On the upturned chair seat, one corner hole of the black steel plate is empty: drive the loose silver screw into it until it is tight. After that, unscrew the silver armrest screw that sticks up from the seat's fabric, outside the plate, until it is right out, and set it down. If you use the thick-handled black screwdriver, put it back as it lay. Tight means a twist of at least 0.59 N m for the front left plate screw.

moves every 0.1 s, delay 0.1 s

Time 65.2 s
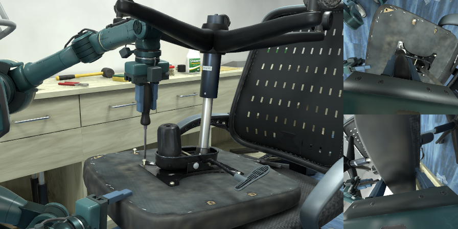C513 R477595422561508579493600495073e374586351 L484548468494599512574496567030e437507516

L500500501503442493500
L500499501503443493500
L500500501503443493500e497494500
L500499501503443493500
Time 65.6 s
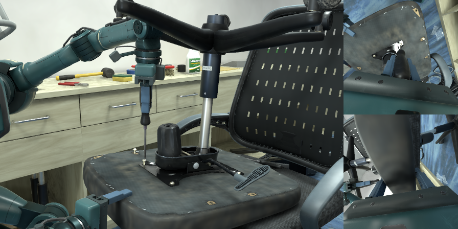C513 R477595422561508579493600495073e374586351 L484548469495599512490488599030e436505515

L500499501503442493500
L500500501503443494500e497495499
L499500501503443493500
L499499501503443493500
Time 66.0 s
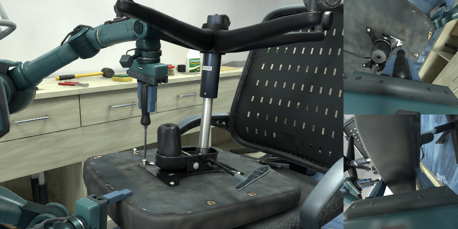C513 R477595422561508579493600495073e374586351 L484548469494599512419488558030e434503515

L499499501503443493500e496494499
L499499500503442493500
L499499499503442493500e494492496
L499500500503447494500
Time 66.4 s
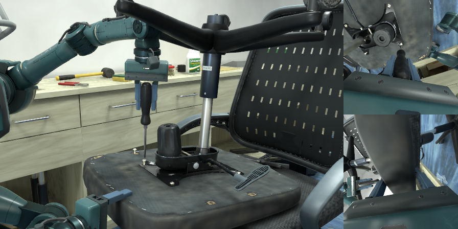C513 R477595422561508579493600495073e374586351 L484548469494599512402497479030e433500514

L499499500502466496500
hold
hold
L500500500500500500500
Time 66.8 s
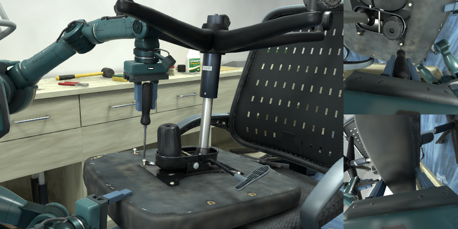C513 R477595422561508579493600495073e374586351 L484548469494599512413501450030e432499514

hold
L500501500
L500504500
L500507500500504500500
L500506500499523502500
L501503501498544505500
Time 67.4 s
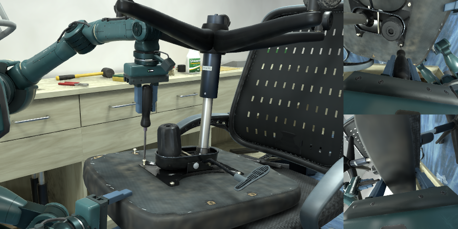C513 R477595422561508579493600495073e374586351 L484549469495599512408500462030e433500515

L501503501497555507500e504506503
L502503501497557507500
L501503501497558507500
L502503500497558507500e503507502
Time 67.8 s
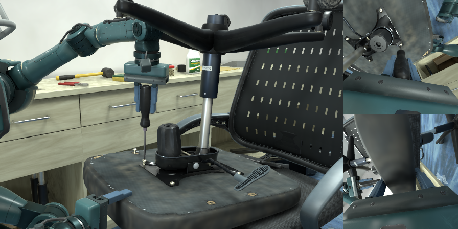C513 R477595422561508579493600495073e374586351 L484549469494599511405491530030e434502516

L501503500497558506500
L501503499498558506500
L501503500497558506500e503505502
L502503500497558507500
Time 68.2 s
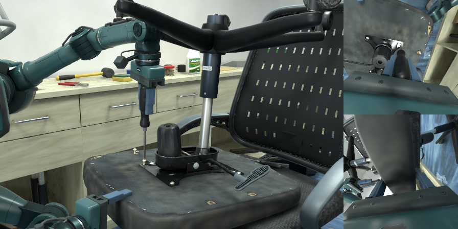C513 R477595422561508579493600495073e374586351 L484549469494599512459487590030e435505516

L501503499497558506500
L501503499497558506500e503505501
L500503499496558506500
L500503499496558507500
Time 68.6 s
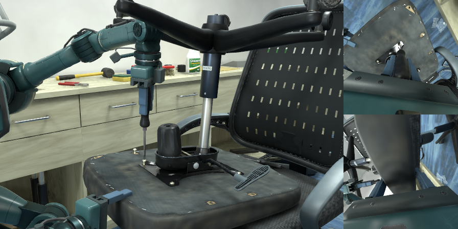C513 R477595422561508579493600495073e374586351 L484549469494599512540491591030e436507516

L500503499496559507500e502504502
L500503499496558507500
L499503499496559507500
L499503499496558507500
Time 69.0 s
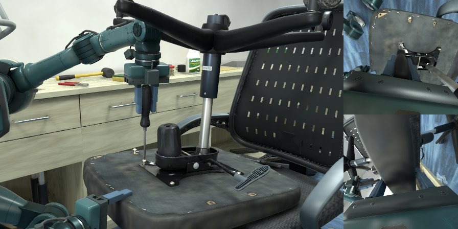C513 R477595422561508579493600495073e374586351 L484549468494599512595502532030e437508516

L499503500496558507500e502504504
L499503500496558507500
L499503500496558507500
L499503500496558508500e502504503
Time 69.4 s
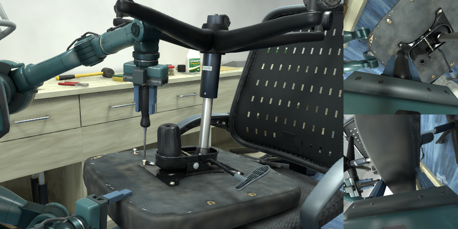C513 R477595422561508579493600495073e374586351 L483549468495599513587511452030e438510517

L499503501496558508500
L499503501496558508500
L500503501497558508500e501505502
L500503501497558508500
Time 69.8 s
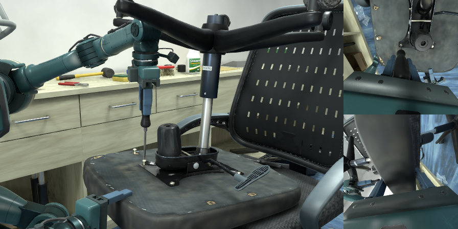C513 R477595422561508579493600495073e374586351 L483549469495599512523513403030e439512519

L500503501497559508500
L500503501497555507500e502504502
L500503501498535505500
hold
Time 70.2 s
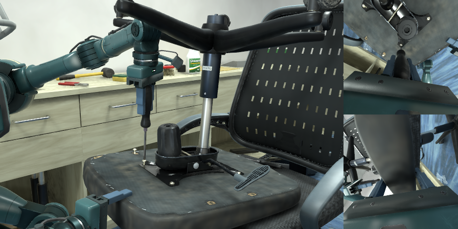C513 R477595422561508579493600495073e374586351 L483549469495599512444507417030e439513519

L500503501500503501500
hold
hold
L500499500
L500495500501496500500
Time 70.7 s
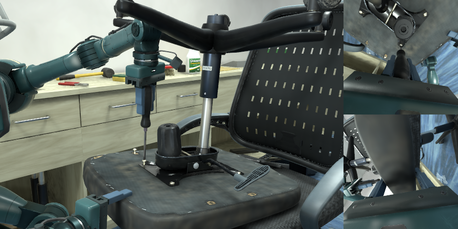C513 R477595422561508579493600495073e374586351 L483549469495599511442506419030e439513519

L500494500502477498500
L499496499502456495500e498495498
L499499499503445493500e498495499
L500499499503444493500
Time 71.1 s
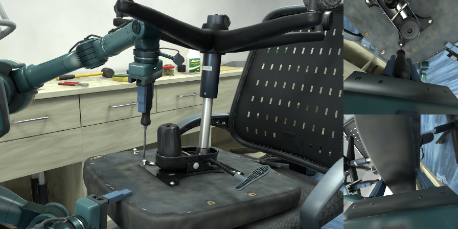C513 R477595422561508579493600495073e374586351 L483548469494599512480510402030e439511518

L500500499503443493500
L500500499503443493500e499495498
L500500499503442493500
L501499499503442493500
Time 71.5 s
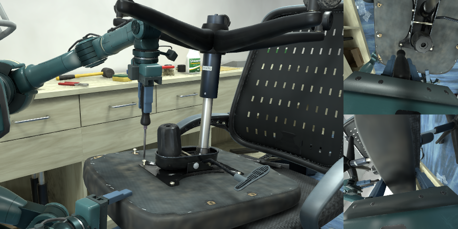C513 R477595422561508579493600495073e374586351 L483548469495599512550513415030e438511518

L501500499503443494500e498496497
L501500500503443494500
L501500500503442493500
L501500500503443493500e498496498
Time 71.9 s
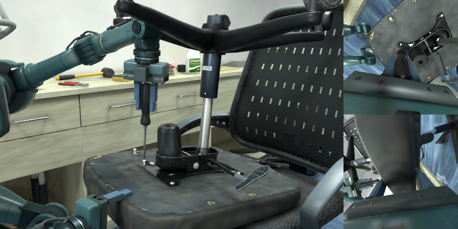C513 R477595422561508579493600495073e374586351 L484548468494599512598508480030e438509517

L501500500503443494500
L501499500503442493500
L501500501503442493500e499495498
L501499501504443493500
